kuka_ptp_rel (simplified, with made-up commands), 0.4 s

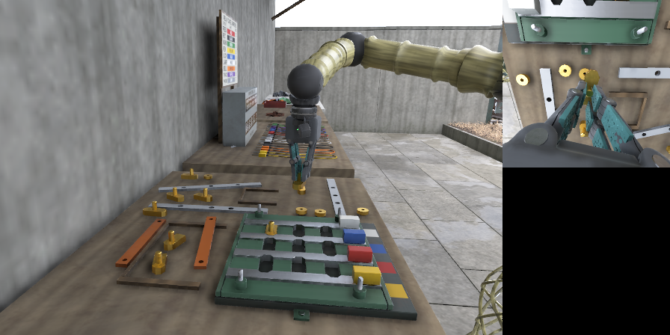R joints 108 54 67 117 95 80 0, 655 -244 109, -1 -3 -100, 86 -50 1, 11. Torso joints 648. Base. Camera 907 664 373, -13 -96 -26, -99 13 1

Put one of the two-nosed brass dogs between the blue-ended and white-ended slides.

PTP_REL {A1 -1.69, A2 -12.68, A3 1.73, A4 -5.63, A5 1.89, A6 2.09, A7 -3.14}
GRIP(0.5)
SET_torso({t1 -1.2})
